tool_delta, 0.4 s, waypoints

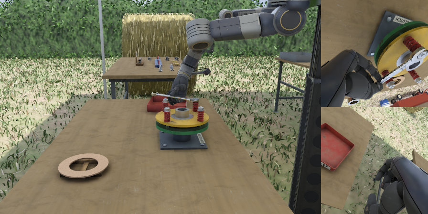R 250 152 1621, 0 100 0, -100 0 10, 18, tips 17 24 107, 17 70 108, 6 44 74, -10 40 66, -21 39 59. L 48 281 1113, -50 -1 -86, -2 -100 2, 0, tips 16 -37 125, 22 -52 124, 2 -51 122, -10 -37 59, -21 -37 54. Base. Camera 424, 0 28 96, 100 1 0

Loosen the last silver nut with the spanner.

R500499500500500500501t500500500m500500500r500500500l500500499 L501500515501515500500t504482494i499504498m503511494r500500501l501500500 B500500500
